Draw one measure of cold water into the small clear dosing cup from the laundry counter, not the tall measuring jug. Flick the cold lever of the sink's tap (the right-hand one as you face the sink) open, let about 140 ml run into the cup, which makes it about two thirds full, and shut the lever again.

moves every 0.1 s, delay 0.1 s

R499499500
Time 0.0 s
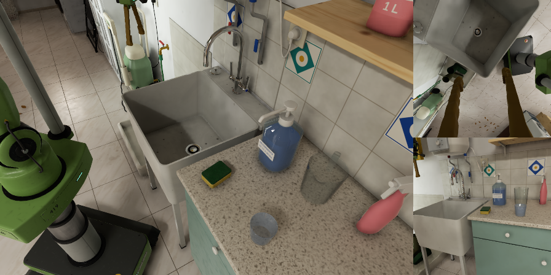C546 R426623520500600501474500403096e353519405

R500500498
R503501494
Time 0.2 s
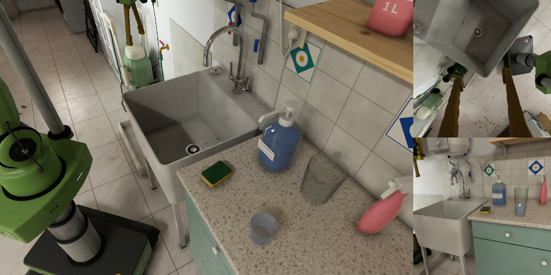C546 R426623520500600500474500403096e353519405

R507503486
R512505479
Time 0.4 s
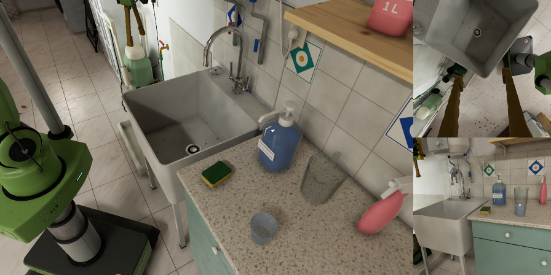C546 R428624517500600501474500403096e353519403

R518507470
R523508462
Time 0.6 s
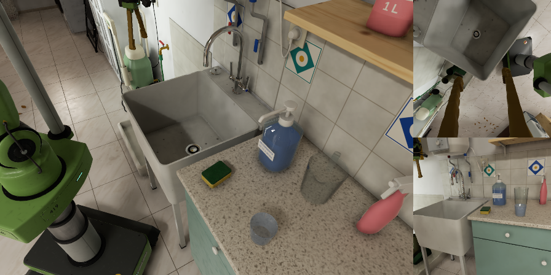C546 R432625511499600501474501403096e352519401

R526509456
R527510454
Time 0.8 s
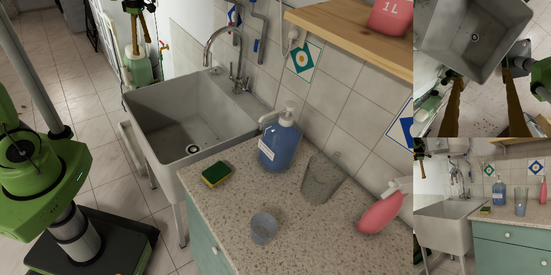C546 R438627502499600501474501403096e351519398

R527510454
R528510454
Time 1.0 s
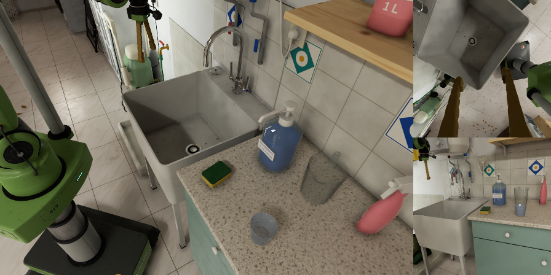C546 R444630492499600501474501403096e349519396

R528510454
R528509454
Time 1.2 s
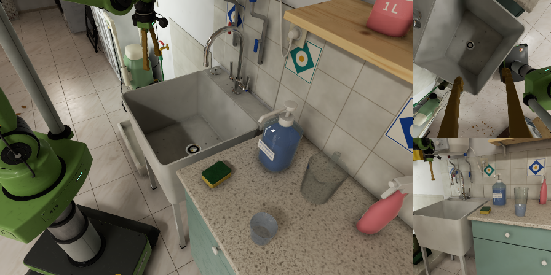C546 R450632482499600502474501404096e349519394

R528509454
R528510454
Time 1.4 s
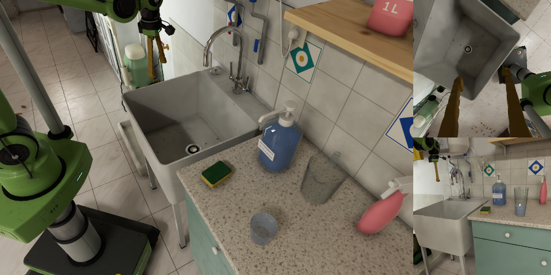C546 R457634472499600502474501403096e348519394

R528510454
R528510454
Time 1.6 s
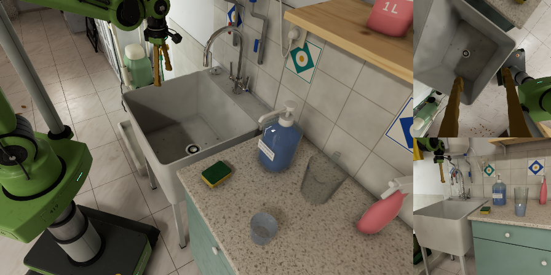C546 R463637462499600502474501403096e349519394

R529510453
R529509453
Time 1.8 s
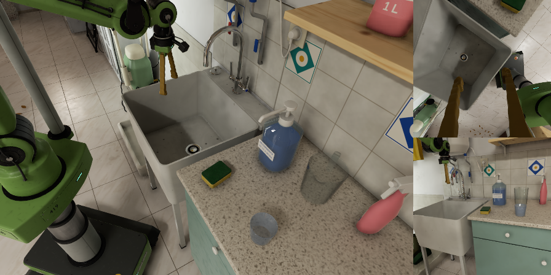C546 R469639452499600502474501403096e351519394

R528509454
R528510454
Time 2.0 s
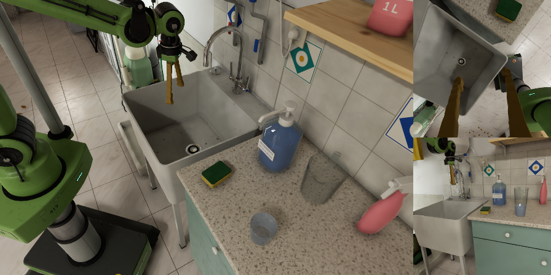C546 R476641442499600502474501404096e353519395

R529510454
R529509454
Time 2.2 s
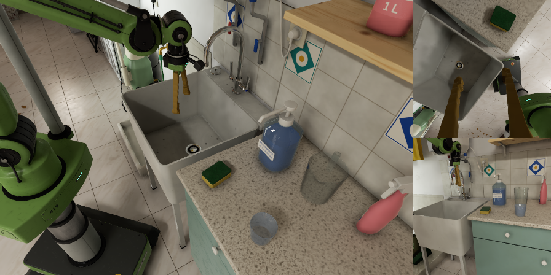C546 R482644432499600502474501404096e357519395

R529510454
R529510453
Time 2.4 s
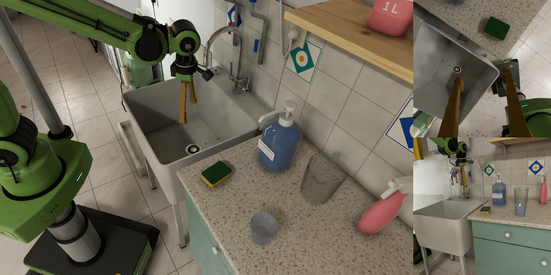C546 R488646422499600502474501403096e362520395

R529510453
R529509454
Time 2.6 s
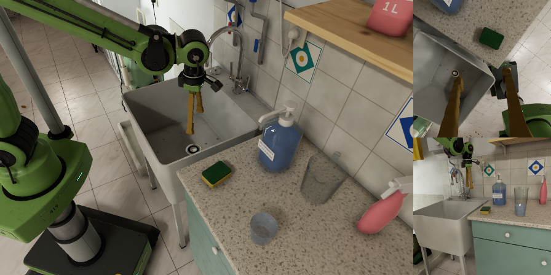C546 R495648412499600502474501404096e367520395

R529509453
R529510453
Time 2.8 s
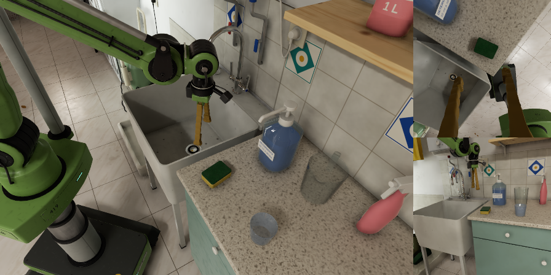C546 R501650402499600502474501404096e373522394

R529510454
R530510453
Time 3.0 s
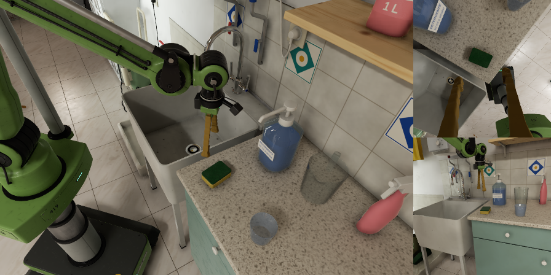C546 R507653392499600502474501404096e379523392

R529509454
R529509454
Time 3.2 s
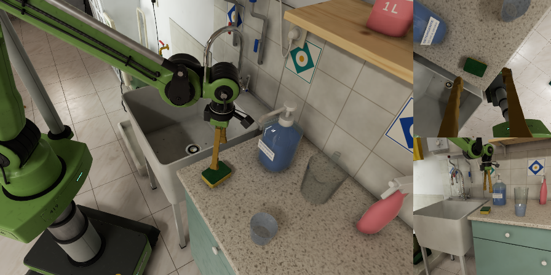C546 R514655382499600501474501404096e386525390

R529509454
R529510453
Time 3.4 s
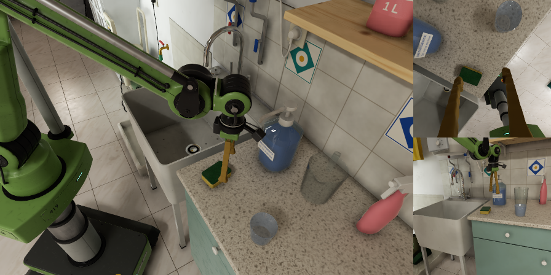C546 R520657373500600501474501404096e393528387

R529510453
R529510454
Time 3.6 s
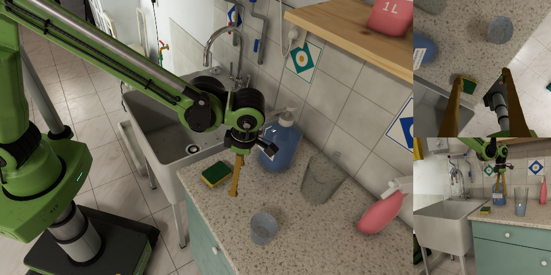C546 R527660362500600501474501403096e400531383

R527511457
R524514461
